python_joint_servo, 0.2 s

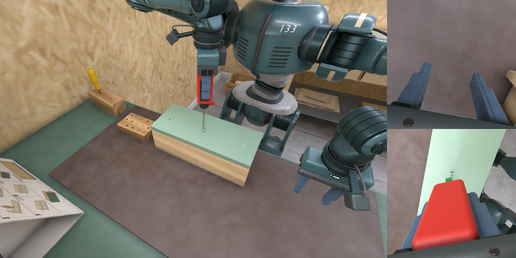R joints 115 23 -92 103 -66 93 133, 382 -41 1147, 0 -2 -100, -79 -61 1, 42. L joints 106 65 -108 113 -85 84 56, 415 298 1009, 0 0 -100, 17 -99 0, 51. Torso joints 434. Base. Camera 750 218 1429, -55 -46 -70, -62 78 -2
right.servo_j([2.015, 0.397, -1.607, 1.805, -1.148, 1.623, 2.321])
right.gripper.move(0.042)
left.servo_j([1.853, 1.131, -1.888, 1.964, -1.480, 1.470, 0.977])
left.gripper.move(0.051)
torso.move(0.434)
base.move(0.000, 0.000, 0.000)

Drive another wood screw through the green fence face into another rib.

right.servo_j([2.005, 0.394, -1.617, 1.810, -1.158, 1.616, 2.323])
right.gripper.move(0.032)
left.servo_j([1.852, 1.128, -1.888, 1.960, -1.479, 1.470, 0.976])
